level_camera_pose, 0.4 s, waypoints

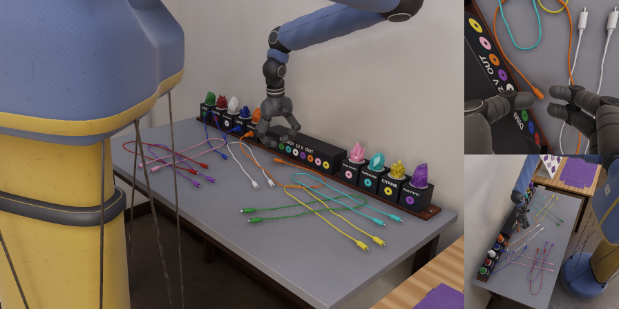R 175 635 1525, 11 99 4, -97 12 -23, 18, tips 0 -21 158, 15 20 160, -15 19 160. Base. Camera 723, 1 41 91, 100 -2 0
R544659631511599504403512477018t500500500i500500500m500500500 B500500500

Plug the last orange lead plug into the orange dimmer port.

R542661634503600499406503533019i500501500 B500501500
